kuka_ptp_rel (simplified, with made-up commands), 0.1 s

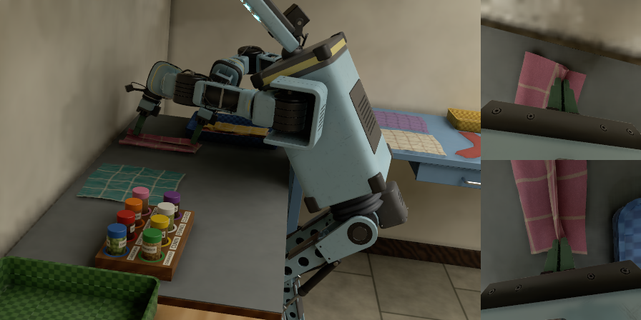R joints 122 30 -99 121 -109 68 -99, 449 -32 28, 23 26 -94, 27 -94 -20, 2. L joints 121 -9 -101 46 -104 86 -111, 655 -1 29, 25 26 -93, 26 -95 -20, 2. Torso joints 340. Base. Camera -239 1830 720, 25 -90 -35, -95 -30 11

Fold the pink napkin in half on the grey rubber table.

R: PTP_REL {A1 0.60, A2 -0.77, A3 -0.42, A4 -0.16, A5 -0.01, A6 1.56, A7 0.52}
R: GRIP(12.1)
L: PTP_REL {A1 0.02, A2 1.22, A3 0.56, A4 2.00, A5 -0.04, A6 -1.38, A7 0.53}
L: GRIP(12.0)
